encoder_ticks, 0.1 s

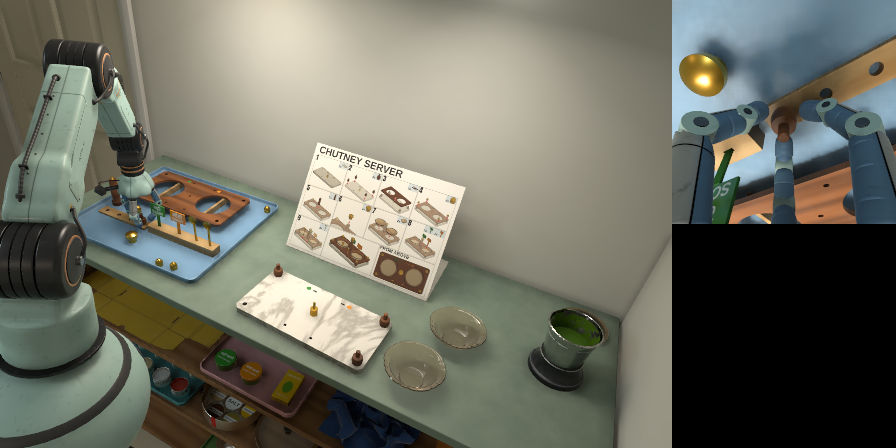R joints -35 49 88 -5 39 7, 449 330 30, -1 0 -100, 85 53 0, 33, tips 0 -24 146, 21 12 147, -21 12 147. Torso joints 308. Base. Camera -316 -653 831, 74 36 -56, 48 -88 7
1646,2608,3047,1994,2490,2124,33,0,-24,146,21,12,147,-21,12,147,308,0,0,2048

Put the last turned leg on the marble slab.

1646,2608,3048,1994,2490,2124,23,0,-20,146,16,9,147,-17,9,147,308,0,0,2048
